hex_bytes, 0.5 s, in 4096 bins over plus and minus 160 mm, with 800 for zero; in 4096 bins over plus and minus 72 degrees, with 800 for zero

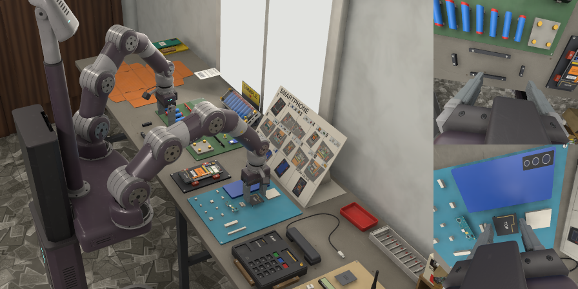R 142 1328 1568, 0 100 0, 88 0 48, 58. L -199 1220 1922, 0 100 0, 46 0 -89, 94. Base. Camera 1354, 0 58 82, 100 0 0

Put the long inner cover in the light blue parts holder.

92A71F6437FF80391F272800800800800800800000800800800
